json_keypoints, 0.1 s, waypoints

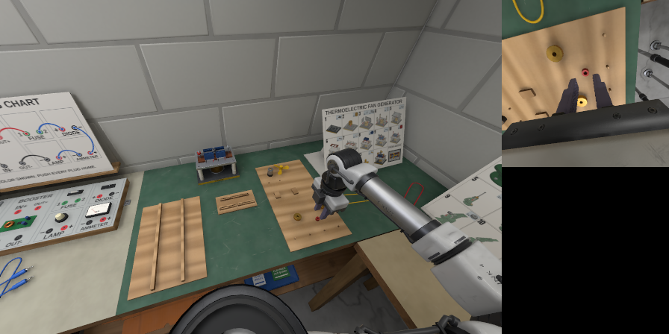R 560 -299 51, 0 0 -100, -99 -13 0, 26. Base. Camera 252 -13 592, 72 -11 -69, -15 -99 0
{"arm": {"points": [560.2, -299.1, 171.4, 582.7, -296.0, 51.4, 537.4, -301.9, 51.4]}, "base": [0.0, 0.0, 0.000]}

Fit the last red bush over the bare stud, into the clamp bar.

{"arm": {"points": [559.4, -299.3, 166.3, 582.4, -296.6, 46.3, 537.1, -302.5, 46.2]}, "base": [-0.7, -0.2, 0.000]}
